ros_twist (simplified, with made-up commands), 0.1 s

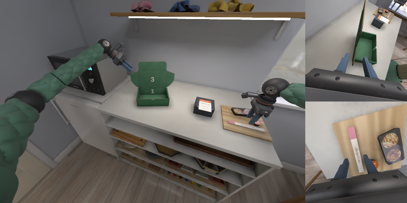R 588 -560 82, 0 0 -100, 93 -37 0, 45. L 946 162 239, 0 -71 -71, -100 0 0, 40. Base. Head 0 38. Camera 149 -3 560, 78 0 -62, 0 -100 0

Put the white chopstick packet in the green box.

right_twist: {linear: {x: 0.000, y: -0.007, z: -0.037}, angular: {x: 0.00, y: 0.00, z: 0.00}}
right_gripper: {position: 0.045}
left_twist: {linear: {x: 0.000, y: 0.000, z: 0.000}, angular: {x: 0.00, y: 0.00, z: 0.00}}
left_gripper: {position: 0.040}
cmd_vel: {linear: {x: 0.000, y: 0.000}, angular: {z: 0.00}}
head: {pan: 0.00, tilt: 0.00}
